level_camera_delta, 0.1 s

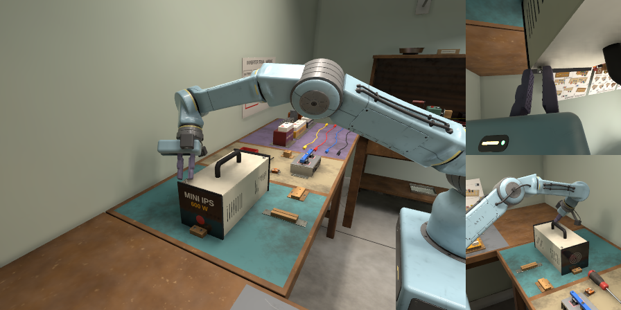R -115 275 566, -1 80 -59, 100 0 -1, 15. Camera 1209, 0 37 93, 100 1 0

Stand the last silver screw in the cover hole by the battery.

R501494500504498500500
